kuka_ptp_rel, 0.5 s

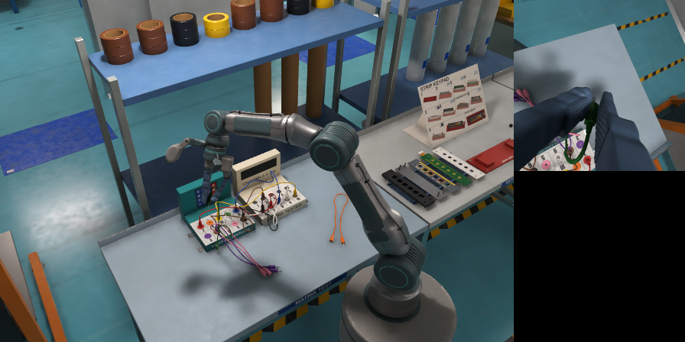R joints -24 29 73 30 82 60, 526 356 358, -25 42 -87, 67 72 16, 11. Torso joints 204. Base. Camera -483 817 1347, 65 -42 -63, -57 -82 -3

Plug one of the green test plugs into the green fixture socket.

PTP_REL {A1 -8.12, A2 -11.66, A3 -2.00, A4 -25.38, A5 5.15, A6 -7.69}
GRIP(0.3)
